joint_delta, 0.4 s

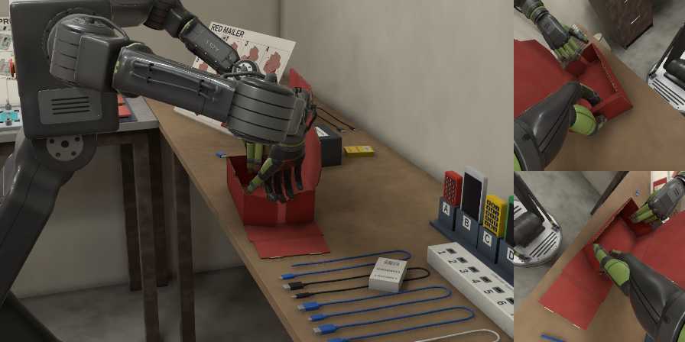R joints 76 44 -97 107 81 -58 -28, 411 -136 866, 7 -30 -95, 2 95 -30, 0, tips 64 96 79, 24 81 105, 5 84 111, -13 79 106, -32 68 91. L joints 85 46 -115 94 -57 39 110, 432 149 846, 2 0 -100, 7 100 0, 3, tips 16 -37 122, 24 -55 123, 9 -56 122, -10 -44 56, -22 -42 51. Torso joints 456. Base. Camera -49 -1480 1471, 27 90 -35, 96 -29 -1

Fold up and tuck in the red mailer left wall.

R513502515537475494583500t500500500i500500499m499500500r500500500l500501500 L547450442505435504600497t505465481i497513494m496513494r500500500l501500501 B500500500
